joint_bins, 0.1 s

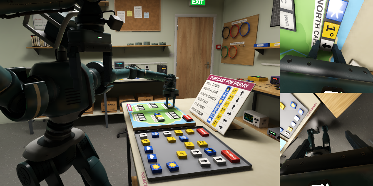R joints 152 45 -118 104 -46 100 -128, 358 -214 366, 0 0 -100, 0 -100 0, 110. L joints 89 87 -102 57 -83 79 -88, 329 705 41, 0 0 -100, 84 54 0, 39. Torso joints 393. Base. Camera 648 -583 433, -40 89 -22, 92 40 -2

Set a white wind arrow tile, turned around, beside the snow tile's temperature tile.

128 128 128 128 128 128 128 255 128 128 128 128 128 128 128 116 128 128 128 128
